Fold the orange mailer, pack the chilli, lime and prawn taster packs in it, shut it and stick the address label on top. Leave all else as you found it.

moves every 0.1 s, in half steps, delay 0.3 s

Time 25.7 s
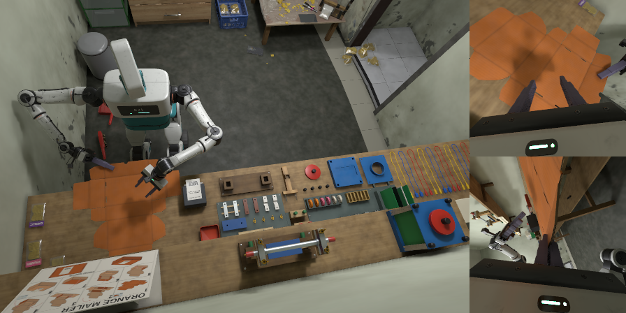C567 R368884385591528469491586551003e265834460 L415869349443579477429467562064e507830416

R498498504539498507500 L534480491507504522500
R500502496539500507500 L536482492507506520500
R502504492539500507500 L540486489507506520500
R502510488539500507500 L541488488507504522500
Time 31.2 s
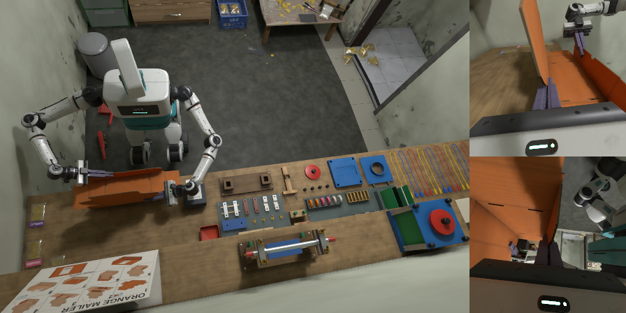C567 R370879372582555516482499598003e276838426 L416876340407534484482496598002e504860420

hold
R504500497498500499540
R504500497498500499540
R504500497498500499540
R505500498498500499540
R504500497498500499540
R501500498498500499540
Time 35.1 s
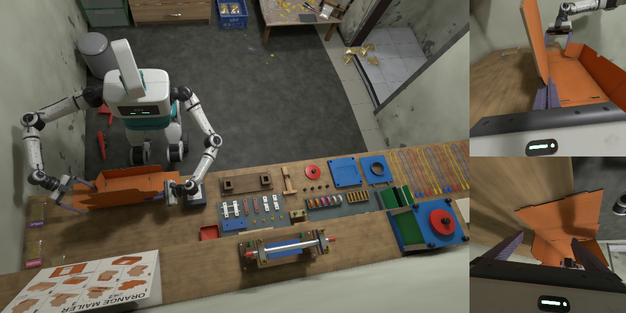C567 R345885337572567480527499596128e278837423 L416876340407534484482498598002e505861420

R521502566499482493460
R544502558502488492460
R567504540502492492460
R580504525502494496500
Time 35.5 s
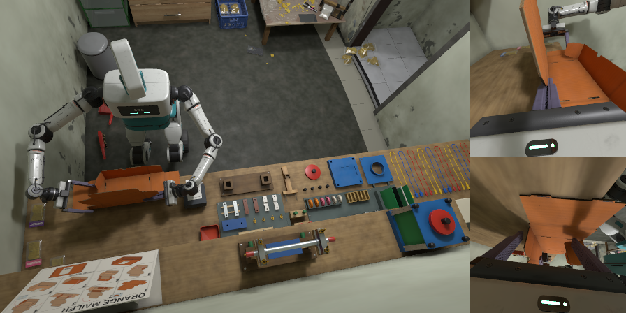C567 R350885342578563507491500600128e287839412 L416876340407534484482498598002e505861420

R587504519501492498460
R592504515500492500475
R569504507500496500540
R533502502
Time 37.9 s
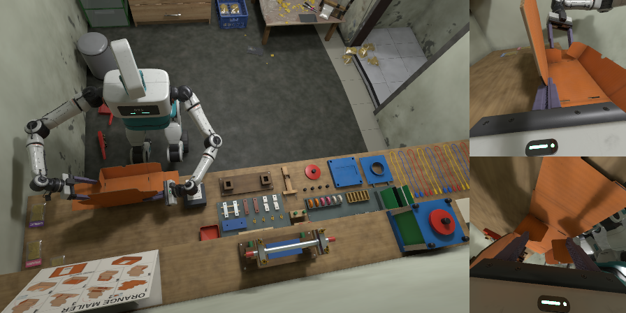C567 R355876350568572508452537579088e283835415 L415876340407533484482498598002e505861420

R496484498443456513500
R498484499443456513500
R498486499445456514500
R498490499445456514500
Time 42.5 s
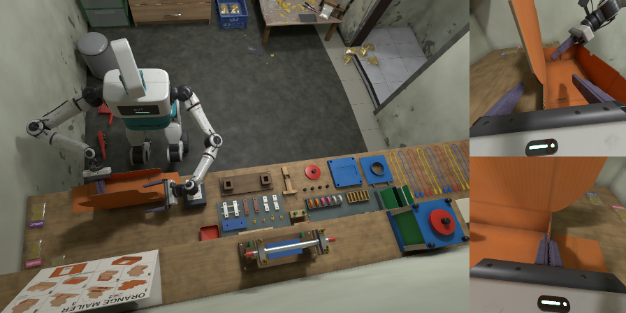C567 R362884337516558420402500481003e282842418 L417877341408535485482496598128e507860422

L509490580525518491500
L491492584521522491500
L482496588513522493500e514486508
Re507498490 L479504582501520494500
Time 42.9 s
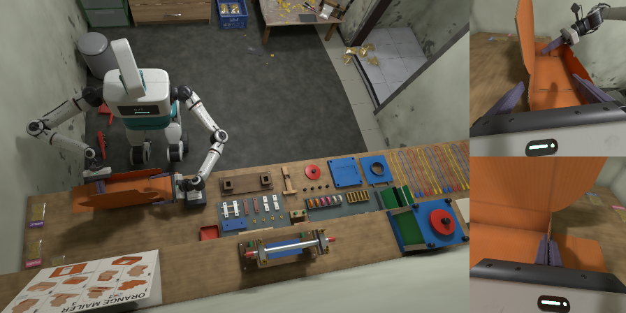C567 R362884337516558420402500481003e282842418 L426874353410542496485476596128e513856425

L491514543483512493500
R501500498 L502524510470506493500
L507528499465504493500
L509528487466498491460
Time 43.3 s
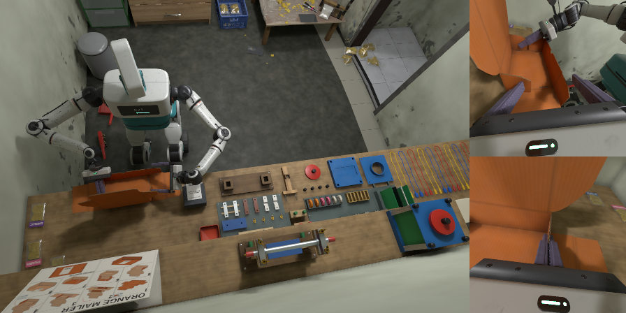C567 R362884337516558420402500481003e281842418 L424873371413548513497468595128e517853428

L511522454474484493460
L503518431485474499460
L463516446494480503500
L419516468497490505500
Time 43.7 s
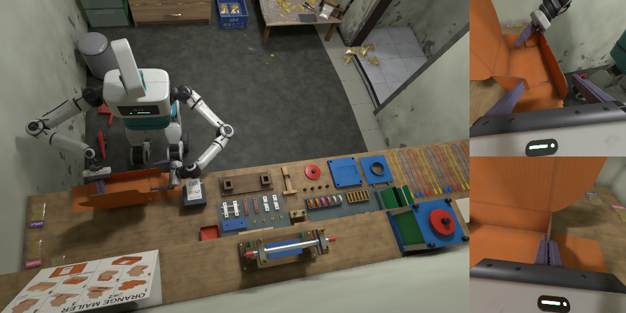C567 R362884337516558420402500481003e281841418 L425879371417555501497493600128e521853433

L397514477497492505465
L402514484497494505532
L440508493
L481502497
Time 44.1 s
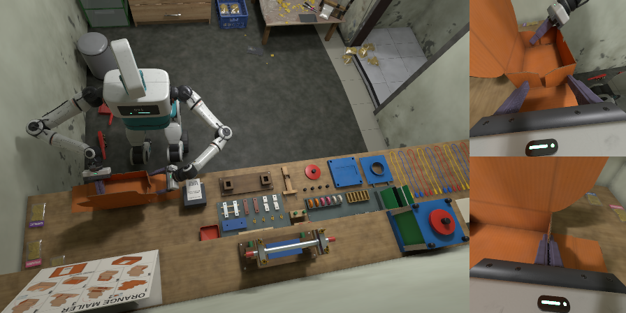C567 R361884337514558420402500482003e282841418 L418883360417554487484500599091e517856430

L498500499500498500500
L500500500
hold
L507498504
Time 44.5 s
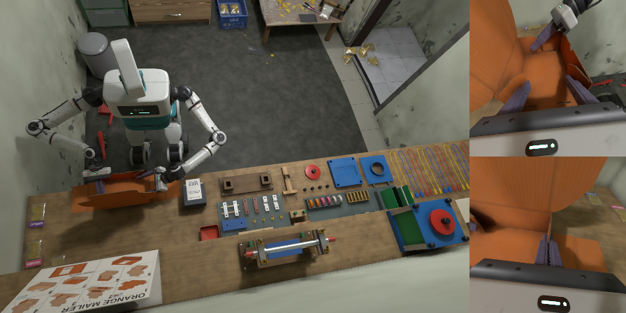C567 R362884337515558420402500481003e282841418 L405885358416552484482500598103e511858424

L544490510
L583480519504500500490
L602476530513502498490
L593474534522498496460
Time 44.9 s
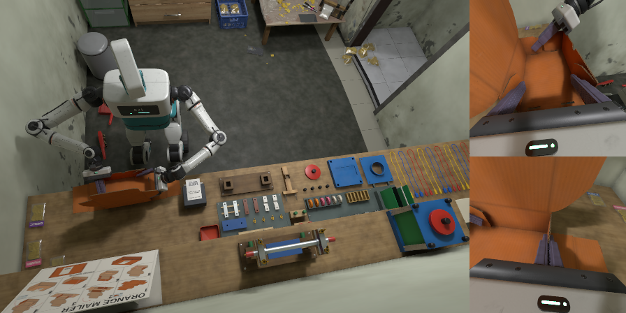C567 R363884338517558420402501479003e282841418 L406884358416552483481501598119e513858426

L572482534532482495460
L555490532540464494460
L546494536544456494460e542458549
L545496538545454497460
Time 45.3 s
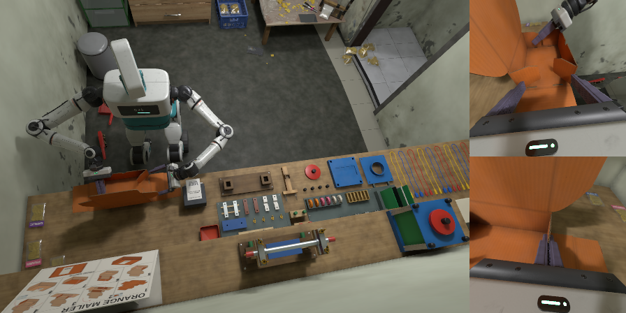C567 R362884337515558420402500481003e282841418 L424880363417555487479492598111e521854434

L545498538543454496460
L547498539543454496500
L547498539545454497500
L545496538545454497500
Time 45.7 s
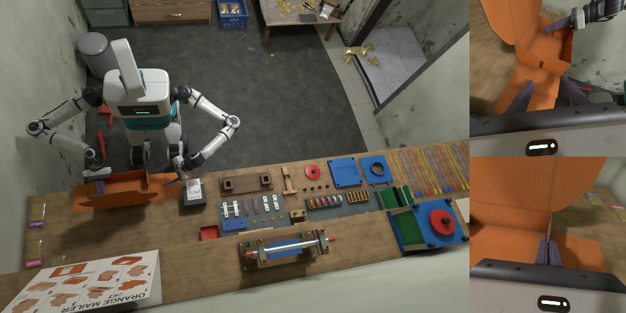C567 R362884337515558420402500481003e282841418 L437878372426564480447462575057e532844447

L545498538544454494500
L544502537544454494500
L538508534545454497500
L536520531540458497500
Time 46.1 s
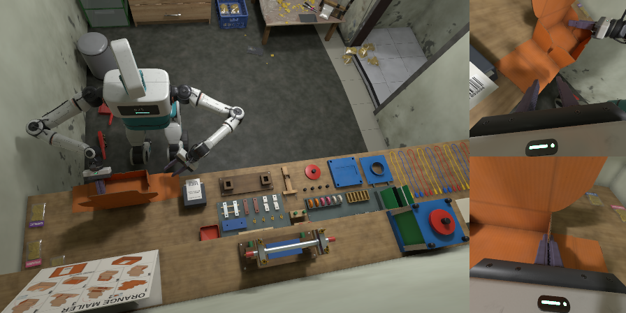C567 R362884337515558420402500481003e282841418 L447877381435573477425445536045e536839456

L537548529524474497500
L536576526510490498500
L530594521
L517596507
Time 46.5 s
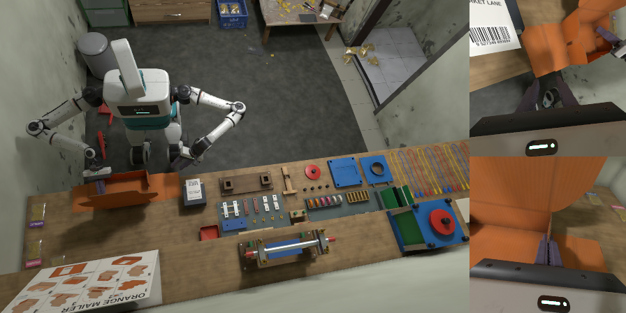C567 R362884337515558420402500481003e282841418 L455879388444580481419442496045e537837460

L494586477
L479566455
L484536466
hold
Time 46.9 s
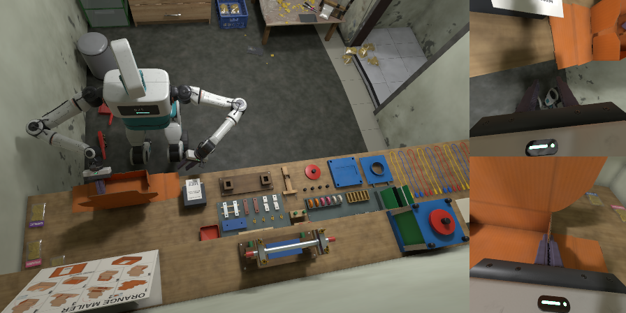C567 R362884337515558420402500481003e282841418 L461901391445581482419443489045e538841465

hold
hold
hold
hold
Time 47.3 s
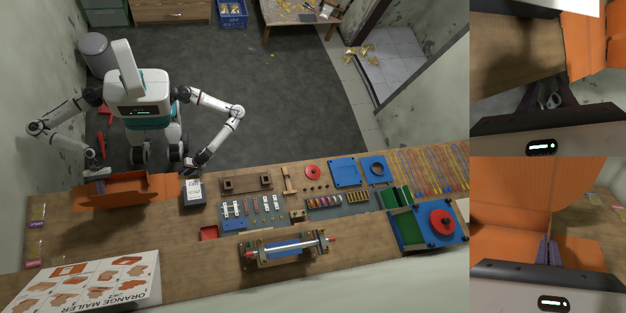C567 R362884337515558420402500481003e282841418 L458907386445582483419443490045e536844460

hold
L500498500
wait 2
L498494499e501492498
L491468491e500486491
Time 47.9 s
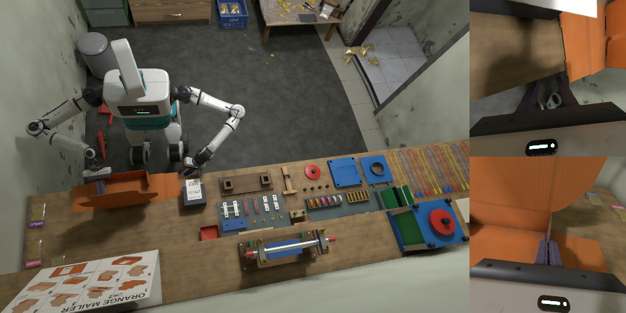C567 R362884337515558420402500481003e282841418 L458907386445582482419443490045e536844460

L486440484497500501500
L482418486
L477404488496500503500
L466404482492500502500
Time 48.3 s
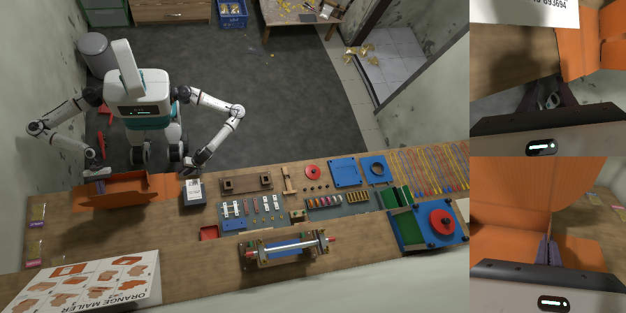C567 R362884337515558420402500482003e282841418 L457900384445581481419443490045e536841458

L458410473491502504532
L448418465491502504500
L439428461489500503500
L428444457488500505500
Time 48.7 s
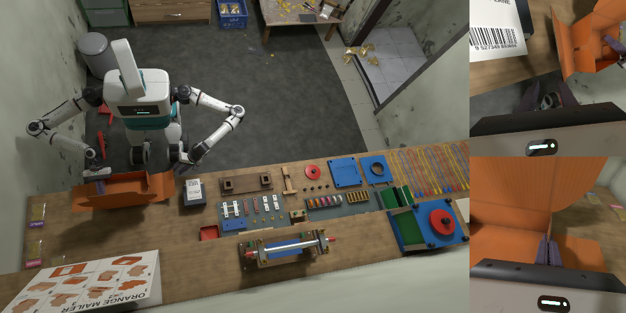C567 R362884337514558420402500483003e282841418 L451882381444580478420441493045e536839455

L417460456488502505500e465484434
L410482456488502505500
L407500462491500504491
L418526472496498500500
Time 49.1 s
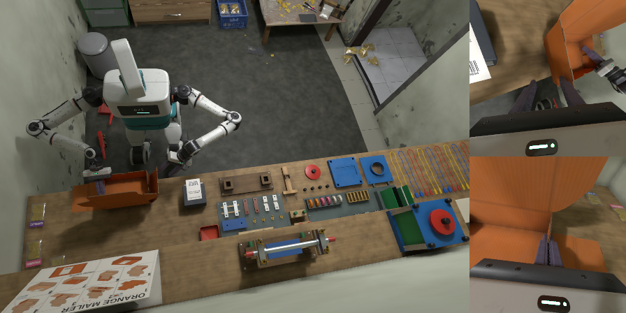C567 R362884337514558420402500482003e282842418 L434867371441576472421438499077e528835439

L431544481499496493481
L456550488500494482500
L478548495504492471500
L492540498507490465500
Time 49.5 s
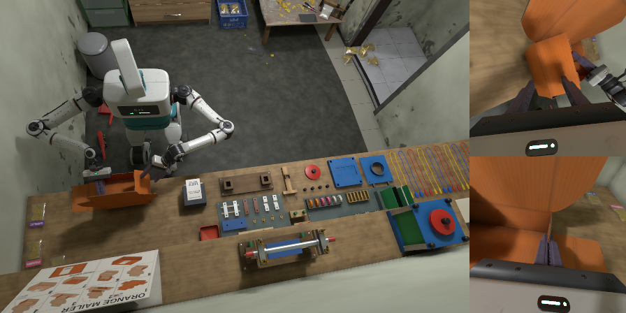C567 R362884337514558420402500482003e282842418 L418869365440574469422438502062e520835428

R502502501500498500523 L499534497507490465486
L505530496505490464500
L499530497505492466494
L501532498506492467500
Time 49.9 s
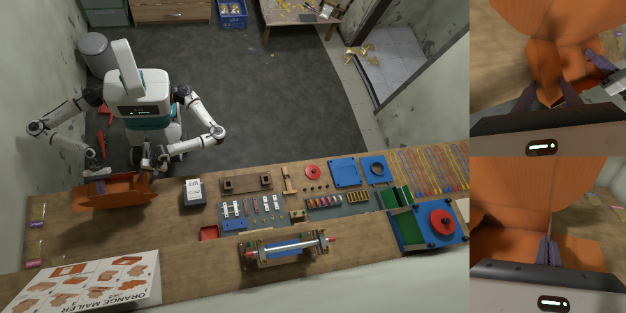C567 R362884337515558420402500482003e282841418 L414879363463588469409460493046e506830415

L501532498506490467500
R499498497498500499500 L503530504502490467500
L504526509499492468486
L510514510500494479500
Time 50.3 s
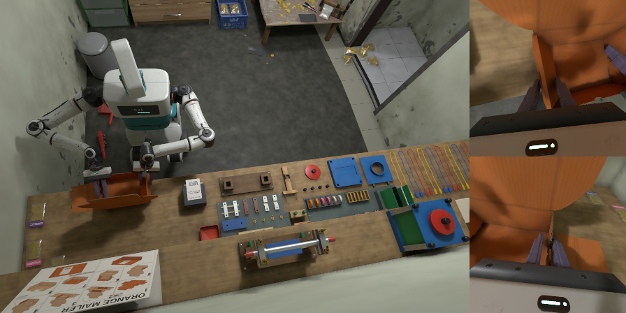C567 R362885337515558420402500481026e282842418 L414885363490595472402485485040e491824408

R499494502 L514504512501498489490
R500458509 L517502511503500495490
R502424517503498499474 L516502508503502495490
R514426521511490492500 L514502508501502494490
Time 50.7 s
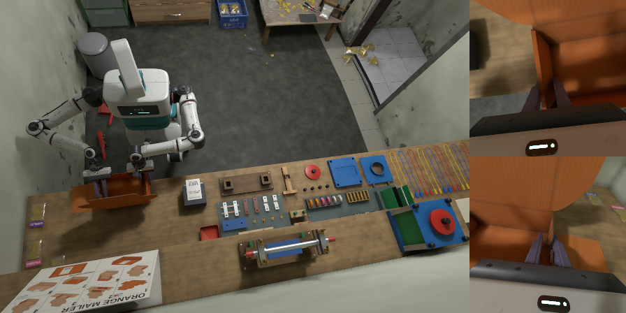C567 R362884337515557420402500481026e282842418 L415887364506595471402500481027e483822405

R530444521521482482500 L513502505502502492491
R544460519530474473500 L508502502503502495492
R553472519536468467500e492480511 Le498500499
R556478519537464465500 L502502501502500496497
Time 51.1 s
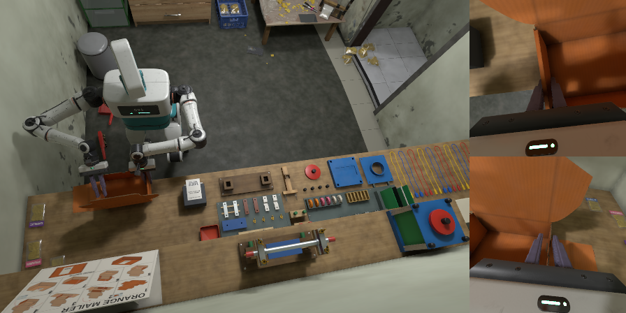C567 R365869342525563426404508475026e279835420 L418887366508595471402502481014e485821406

R557480517537464465500
R561484517538466463500
R562486515536468463500
R568488514534478462500
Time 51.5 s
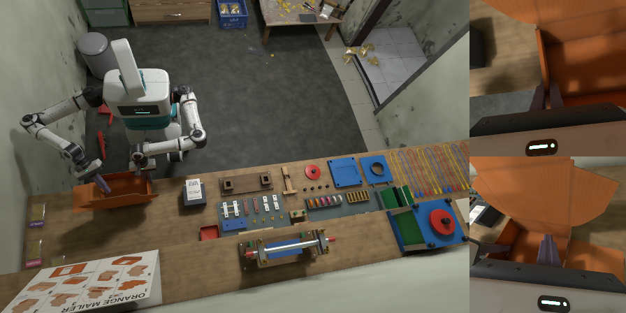C567 R377864346557569455419540458000e280833420 L418887366508596471402502481009e485821406

R578490512535490460500
R588496506536506458500
R595504501534518457500
R596508499535522455500
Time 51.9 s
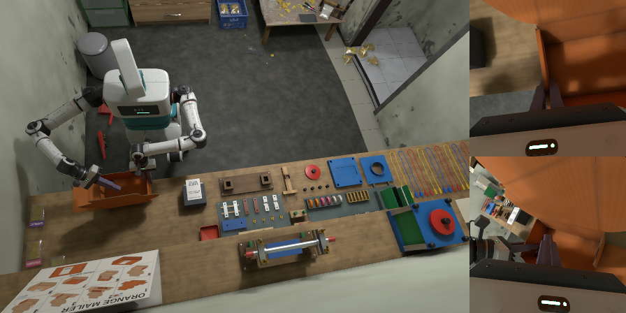C567 R390861348579559482440569460000e285837414 L418887366507596471402502481009e485821406

R594512498534522457500
R580526495529518463500
R561538496521514473500
R532528499512510486500
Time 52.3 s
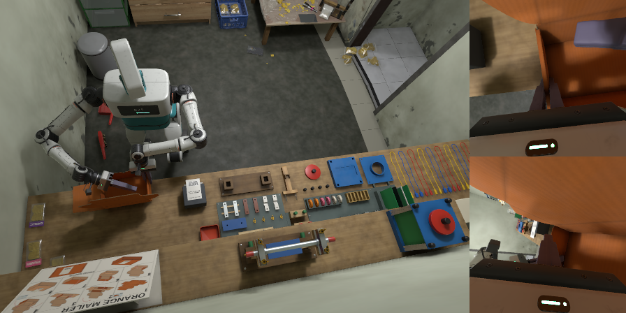C567 R413862348593531483467594492000e293849408 L418887366507596471402502481009e485821406

R511508501505504496500
hold
R498500499
R498504499
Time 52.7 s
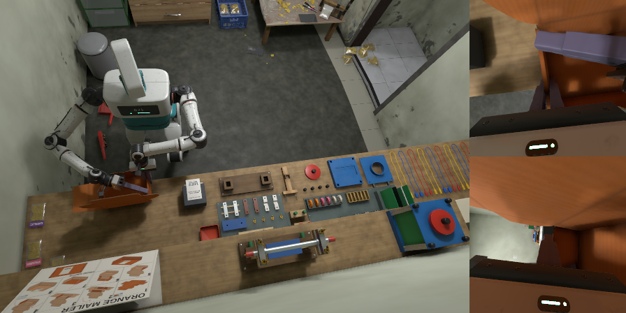C567 R422867348596521479479598505000e297856407 L418887366507596471402502481009e485821406

R498516499501500503500 L502504501
R500528500502500505500 L502506501
R500534500502500508500 L502508501
R500544500503498511500
R500552500503498511500 L502510501
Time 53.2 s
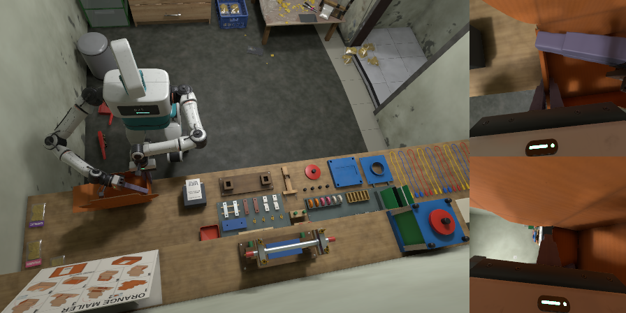C567 R422868347595522479479598505000e298857407 L418887366507596471402502481009e485821406

R500560500505500512500 L502510501503500495503
R500564500507500513500
R500568500508500515500
R500570500
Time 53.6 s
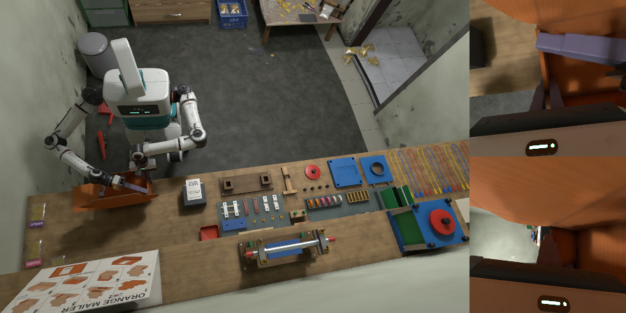C567 R422869348595523479477597503000e298856407 L418887366508595471402502481009e485821406

hold
hold
hold
hold
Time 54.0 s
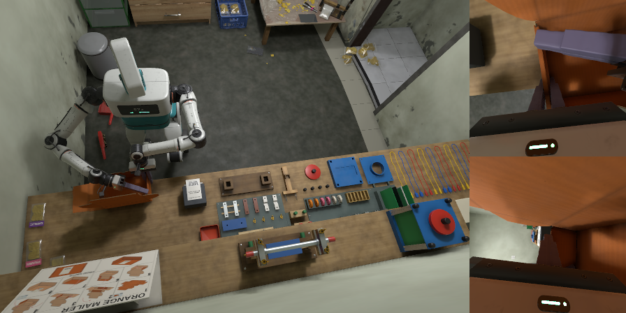C567 R422869348595523479478597504000e298857406 L418888367509596472402504481012e484822406

hold
L500502496
hold
hold
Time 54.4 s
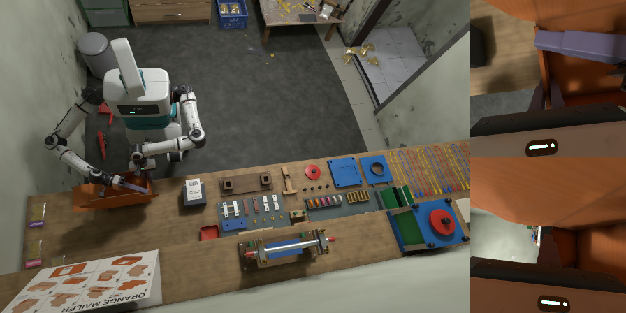C567 R422869348595522479478597504000e298857407 L418888367510596472402504481012e484821406

L500502496500500500497
hold
L500502496500500500509
R500534500504500509500
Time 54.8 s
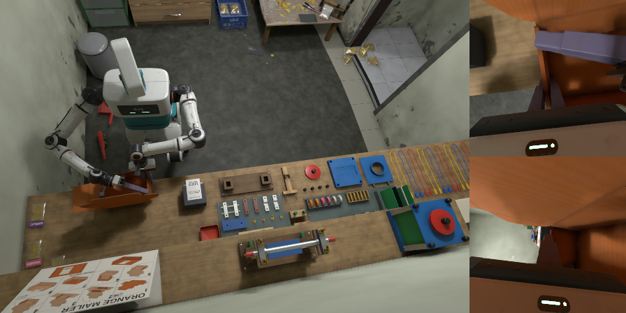C567 R422869348595522479478597504000e298857407 L418888366510596472402504481012e484821406

R500488500503500499540 L502504496501502498494
R485456508505502512540 L500504496502500501495
R462436516506506535540e470388493 L499504497500500504494
R432448516502504547535e467404507 L497500501499500506500
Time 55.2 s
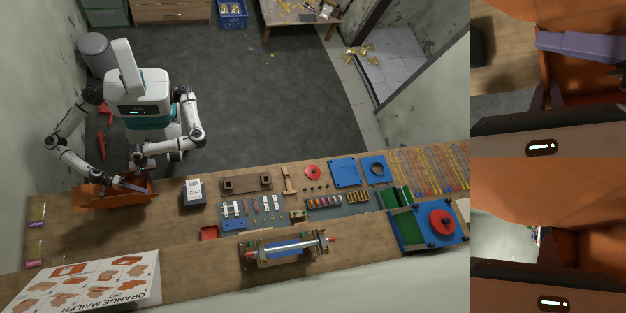C567 R422869347595522479478598504000e298857407 L418888366509595472402503481011e484821406

R408480512493492539500e464452524
R394496511487478529500e461482534 L500502500500500500495
R392502515484472526500 L500502500500500500495
R393502518484470526500 L512502504
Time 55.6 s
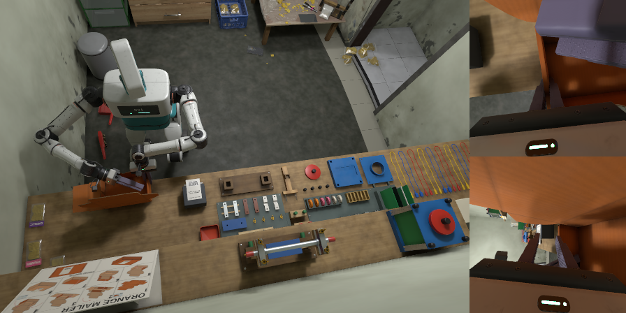C567 R414859350589541477460591507045e292841407 L418888366506596471402500481009e486822406

R393506518484470526500 L533502511
R395510519484472526500 L549500515500502500500
R396516521489476524500 L555500516e553496524
R396524521496484520500 L556500514e548492525
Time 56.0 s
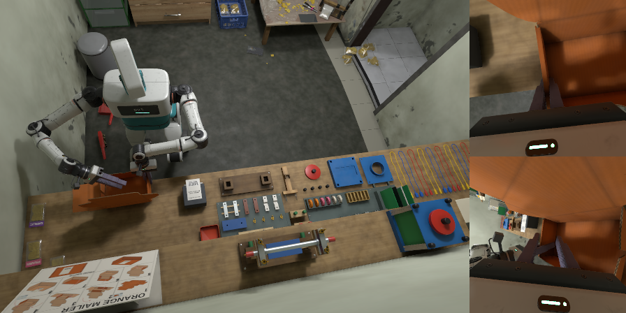C567 R387859353580558488440579485045e283837416 L420888366505596471402500481009e490822407

R398530525504494518500 L556500514
R402536527512500516500 L544500512
R403540528513500514500 L521500507
R403548528512500516500
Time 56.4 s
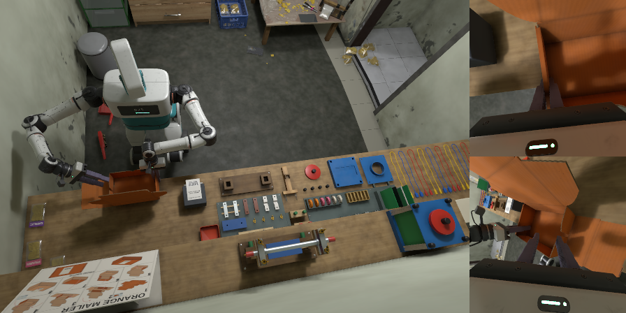C567 R366862357572570494432567471045e278836422 L430888369505596471402500482009e498821412

R408552528512502516500
R420562523510502515500
R436580518507500508500
R453594511503500504500
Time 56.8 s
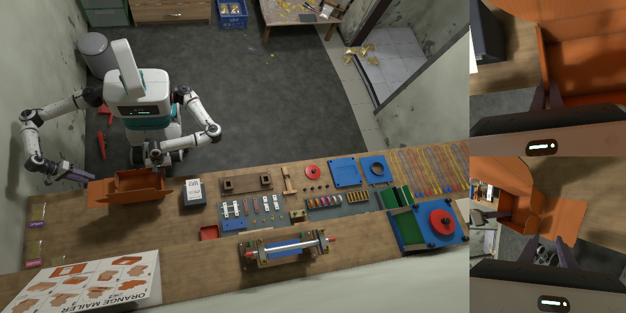C567 R342872364562579500423560477045e272836432 L436888371505596471402500482009e504822415

R467602507
R487598495
R521586473e514516469
R537562465
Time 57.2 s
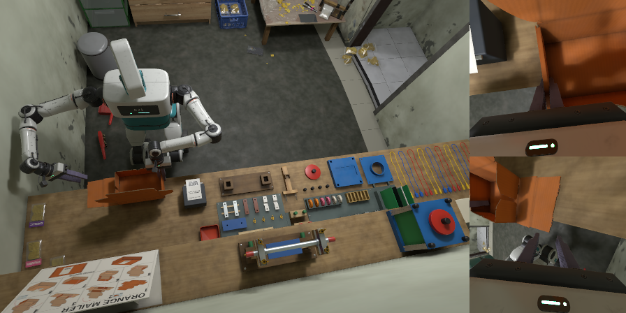C567 R329890367558582503420557480045e270839438 L436888371505596471402500482009e504822415

R522528480
hold
hold
hold
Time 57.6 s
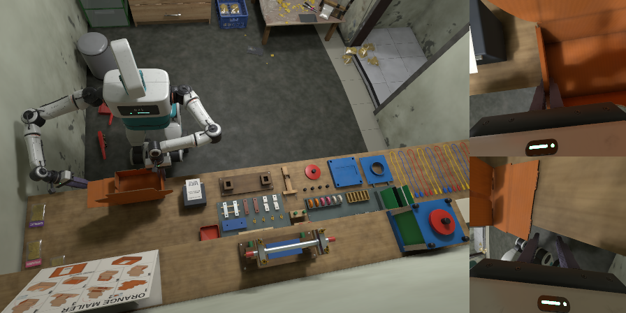C567 R332907362558582504420557480045e273842432 L436888371505596471402500482009e504822415

hold
R507462499
R516424500498498499500
R522408501497498496500
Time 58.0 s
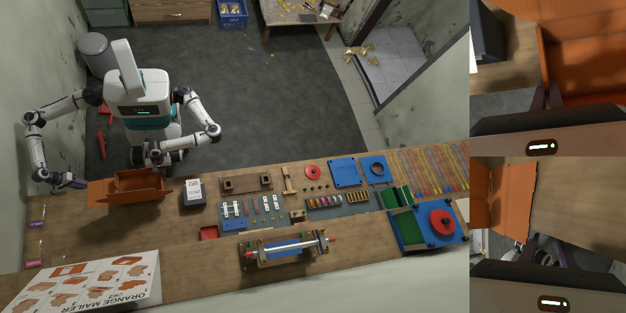C567 R332907362558582503420557480045e273842432 L436888371505596471402500482009e504822415

R530406500496500495500 L498500499500502500500
R539406496494500494500
R550410495494498494532
R563422493493498492500
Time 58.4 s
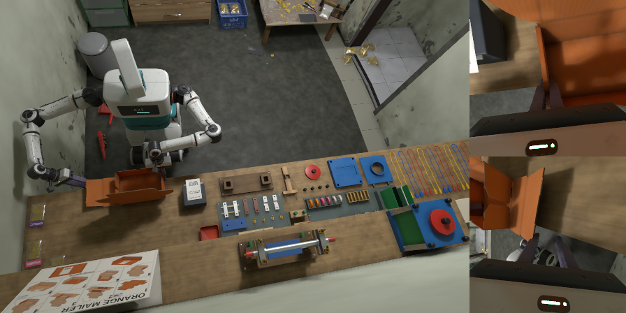C567 R336891362559581502421558479044e272839432 L436888371505596471402500482009e504822415

R574434490491498491500
R585448489491498491500
R592464488491500491500e521494466
R597486493493500492500e519496469
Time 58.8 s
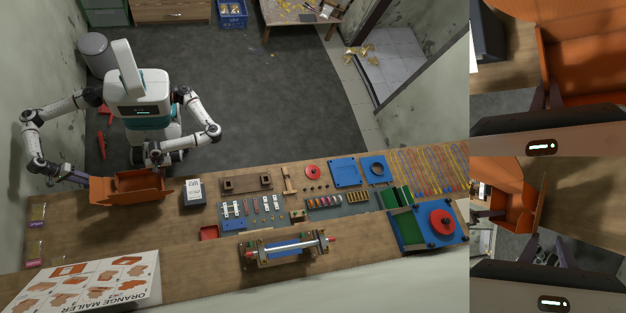C567 R348872361563578498424560475044e274836429 L436888371505596472402499481009e504822415

R598504498494500494492
R587528503495500502500
R569546507496502507481
R542550507495506518500
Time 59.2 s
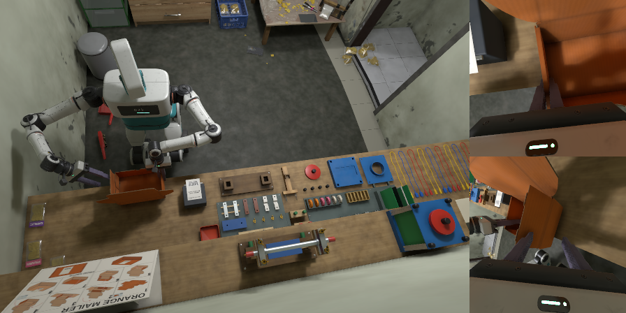C567 R369866359567574494428563471076e278835422 L436888371505596471402500482009e504822415

R519548503494510528500
R506536501494510533500
R501532498495508536487 L498500499500502500517
R497530496493508535500 L500500500
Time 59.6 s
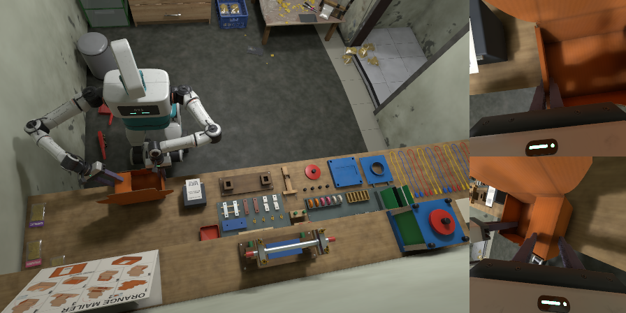C567 R382876361557582488419552471057e285835413 L436888371505596471402500482009e504822415

R500530496494508533495
R499530497495510534500
R498530499494510533497
R496530503492510532500
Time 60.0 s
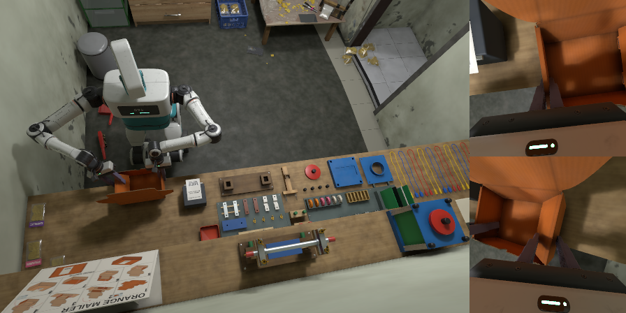C567 R381881360535592481408530474042e291832408 L436888371506596471402500482009e503822415

R493528505488508530490
R487516507491504520490
R480506507497502510490 L500492500
R479504505502500505490 L497456505
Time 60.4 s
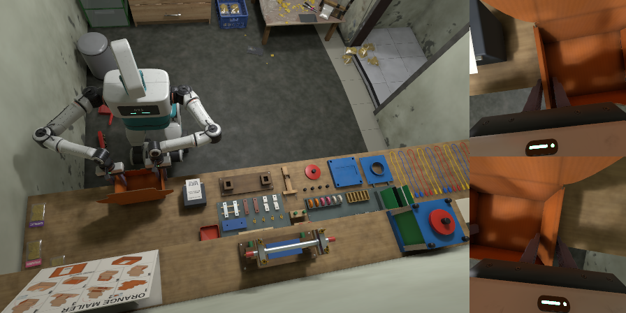C567 R381887360508596472402502481031e303827399 L436888371505596471402500483026e504822415

R481502501502500505490 L497416510500498500500
R484500500501500507500 L494400511
R486502501500500509490 L486406504498502504474
R491504500501500507490 L472432489493510521500
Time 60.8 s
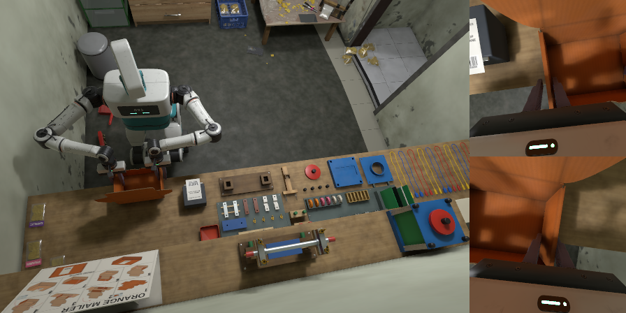C567 R378887361504595470402498482031e303826399 L436881372505596471402500482026e503820415

R493504501501500507490 L457460475485516540500
R496504500501500507490 L446480462482520551500
R496504500501498507490 L438488455479522557500e553556528
R496506500501498507490 L435492456479524557500e548564528
